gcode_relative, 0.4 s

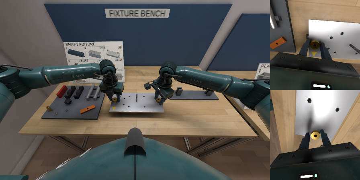R 450 -138 60, 1 0 -100, 89 46 1, 37. L 456 117 62, 1 0 -100, -17 -99 0, 37. Base. Head 0 46. Camera 110 0 494, 70 0 -72, 0 -100 0

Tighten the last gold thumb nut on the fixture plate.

T1 G91 G1 X0.1 Y-0.5 Z0.1 A-0.3 B0.4 C49.9 S36.6
T2 G91 G1 X0.0 Y0.4 Z-0.2 A-0.5 B-0.1 C49.9 S37.3
